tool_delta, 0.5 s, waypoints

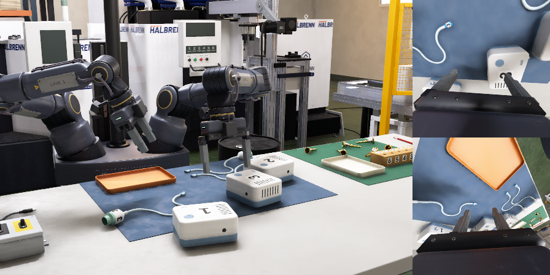R -161 322 1263, 45 88 11, 24 -25 94, 51. L 53 369 1203, 10 98 -20, 90 0 45, 110. Camera 466, 0 24 97, 100 0 0

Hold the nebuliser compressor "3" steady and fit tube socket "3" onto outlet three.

R489491524499508470493 L469561509497502484500
